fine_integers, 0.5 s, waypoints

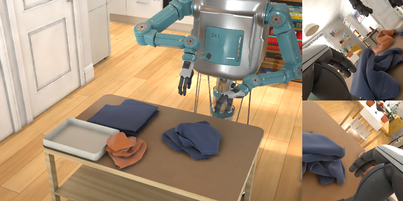R 436 -79 1003, 0 0 -100, 100 0 0, 60, tips 15 9 124, 21 84 125, 4 84 126. L 407 92 906, 50 -23 -83, -76 33 -55, 56, tips 15 -11 124, 21 -82 126, 4 -83 125. Base. Camera 2005 471 1829, -80 -37 -47, -42 91 0
43621,-7936,100294,-22160,-22243,29,6014,1483,905,12438,2124,8417,12501,426,8423,12551,40663,9193,90649,-14964,22982,-7009,5597,1489,-1139,12443,2096,-8186,12570,427,-8285,12533,0,0,0

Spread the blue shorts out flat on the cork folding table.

43616,-7945,100332,-22161,-22245,27,6005,1487,912,12439,2122,8470,12484,387,8435,12483,40357,6757,89369,-13212,22785,-8727,5567,1512,-1095,12453,2101,-8132,12522,425,-8283,12537,10,0,0
